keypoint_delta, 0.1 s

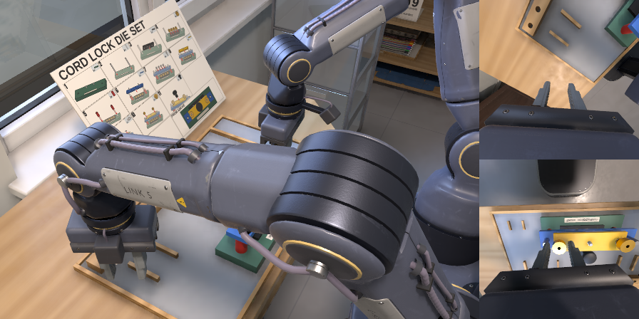R 82 608 674, 0 100 0, -43 0 -90, 35. L -169 579 395, 0 100 0, 100 0 1, 35. Base. Camera 740, 0 67 74, 100 0 0

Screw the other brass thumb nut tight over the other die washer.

R500500500478500505523500494 B500500500
